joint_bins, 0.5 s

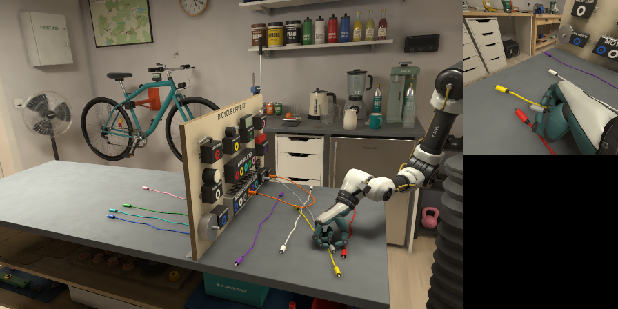R joints -11 16 112 9 -54 52, 432 -286 1, 28 40 -88, 82 -57 0, 7, tips 18 31 106, 18 63 108, 6 43 74, -10 40 66, -21 39 59. Torso joints 412. Base. Camera 1125 264 560, -52 -80 -29, -83 56 -5

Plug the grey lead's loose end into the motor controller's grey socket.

124 124 128 125 132 127 1 128 132 128 129 124 128 128 128 128 128 128 128 128 128 128 128 128 128 128
